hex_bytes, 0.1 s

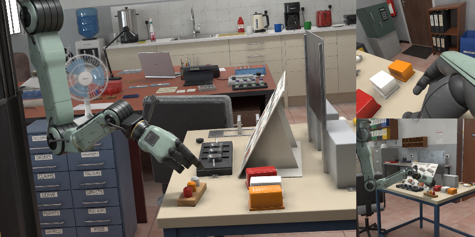R 8 458 1610, 70 68 21, 28 1 -96, 22, tips 19 28 148, 20 85 150, 8 52 89, -13 48 79. Base. Camera 557, -2 20 98, 100 9 0

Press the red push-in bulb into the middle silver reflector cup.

7818A478D8028087F2CFC800800800800800800800800800800800800800800800
